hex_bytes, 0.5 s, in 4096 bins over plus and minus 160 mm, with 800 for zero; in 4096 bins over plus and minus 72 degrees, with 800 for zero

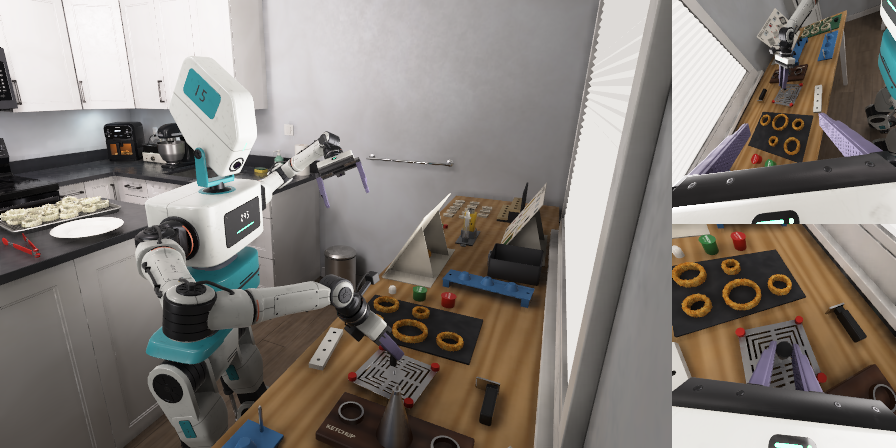R 138 614 854, 55 78 29, 51 -3 -86, 28. L 33 338 1304, 22 59 -78, -93 37 1, 128. Base. Camera 1566, 0 32 95, 100 0 0

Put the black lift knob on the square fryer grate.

7E37DB8947FF82084BFFF800800800800800800000800800800
